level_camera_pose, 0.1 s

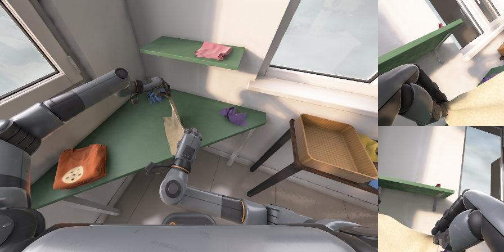R -6 406 305, 1 49 87, 51 -75 42, 0, tips 15 39 123, 23 47 124, 6 50 126, -13 47 121. L -111 406 554, 52 81 26, -68 58 -45, 0, tips 14 -42 123, 24 -49 125, 6 -50 126, -13 -48 121. Base. Head 0 50. Camera 1396, 0 77 64, 100 0 0
R499602326501549587551425542000t500500500i500500500m500500500r500500500 L472601388552581526432558455000t500500500i500500500m500500500r500500500 B500500500 E500500

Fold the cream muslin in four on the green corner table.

R503606328502550587549424542000t505529487i499485493m500489494r499501500 L477606391553581526433559455000t506472487i498517492m500511494
